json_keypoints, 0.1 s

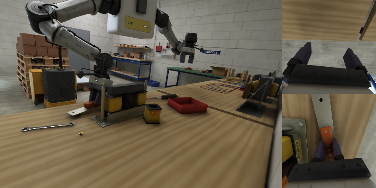R 384 -385 35, 12 -28 -95, -91 -41 0, 24. L 249 373 228, 0 0 -100, 0 -100 0, 94. Base. Camera 962 -583 252, -77 58 -27, 58 81 10
{"right": {"points": [368.9, -351.5, 149.0, 403.7, -376.3, 34.7, 363.9, -394.4, 34.9]}, "left": {"points": [249.4, 373.3, 347.8, 249.3, 316.2, 227.8, 249.3, 430.2, 227.7]}, "base": [0.0, 0.0, 0.000]}

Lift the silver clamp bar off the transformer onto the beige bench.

{"right": {"points": [369.1, -350.7, 148.9, 415.0, -370.7, 34.7, 353.3, -398.6, 34.9]}, "left": {"points": [249.5, 373.5, 347.8, 249.4, 316.4, 227.8, 249.4, 430.4, 227.8]}, "base": [0.1, 0.0, 0.000]}
